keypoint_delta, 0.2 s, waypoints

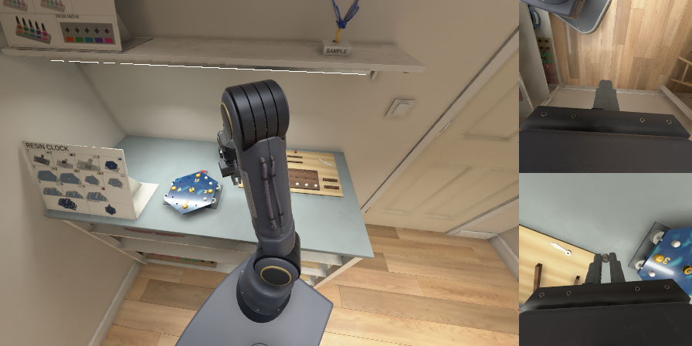R -97 582 466, 1 100 0, -93 1 -37, 13. L -386 434 -266, -1 100 0, -13 0 -99, 0. Base. Head -54 49. Camera 686, 0 75 66, 100 0 0

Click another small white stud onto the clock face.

R449506480486499497512499501 L500500500 B500500500 E501500
